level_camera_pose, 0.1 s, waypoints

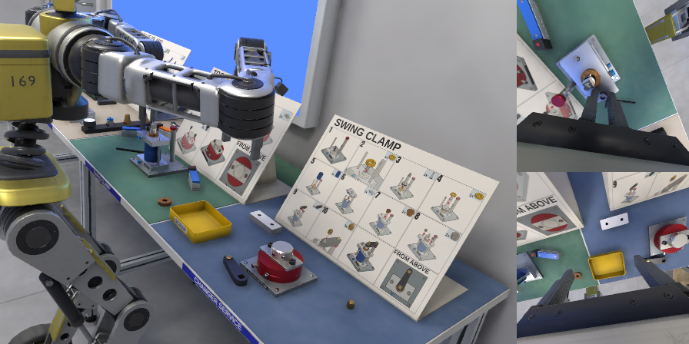R 4 370 1001, 0 100 0, 59 0 -81, 108. L -266 449 1287, 0 100 0, -99 0 15, 18. Base. Camera 567, 5 40 92, 99 -12 0
R501593500500600500559500419108 L434612572500600500401500515018 B500500500

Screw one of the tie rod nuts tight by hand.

L434612572500600500401500516000
